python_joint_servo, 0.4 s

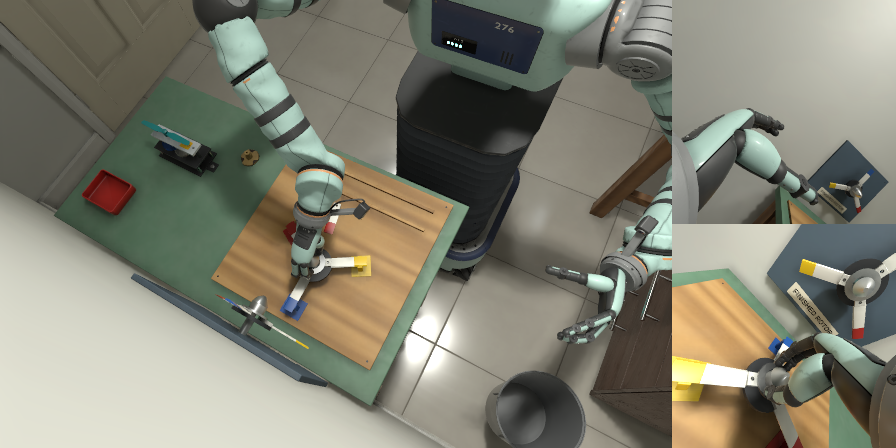R joints 118 47 -123 105 71 -54 120, 569 -120 56, -1 -1 -100, 100 -4 -1, 28, tips 13 18 104, 20 59 105, 6 60 105. L joints -4 41 9 124 99 -13 42, 474 284 177, 48 -87 11, -86 -49 -12, 81, tips 13 10 103, 18 -89 104, 3 -89 105. Torso joints 195. Base. Camera 722 124 867, -27 -27 -92, -48 87 -11
right.servo_j([2.065, 0.812, -2.143, 1.826, 1.245, -0.945, 2.087])
right.gripper.move(0.028)
right.move_thumb(0.013, 0.018, 0.104)
right.move_index(0.020, 0.059, 0.105)
right.move_middle(0.006, 0.060, 0.105)
left.servo_j([-0.073, 0.709, 0.164, 2.167, 1.733, -0.232, 0.731])
left.gripper.move(0.081)
left.move_thumb(0.013, 0.010, 0.103)
left.move_index(0.018, -0.089, 0.104)
left.move_middle(0.003, -0.089, 0.105)
torso.move(0.195)
base.move(0.000, 0.000, 0.000)

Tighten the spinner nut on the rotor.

right.servo_j([2.125, 0.853, -2.347, 1.746, 1.162, -0.203, 1.194])
right.move_thumb(0.013, 0.019, 0.104)
right.move_middle(0.005, 0.059, 0.105)
left.servo_j([-0.072, 0.697, 0.166, 2.161, 1.748, -0.242, 0.713])
torso.move(0.197)
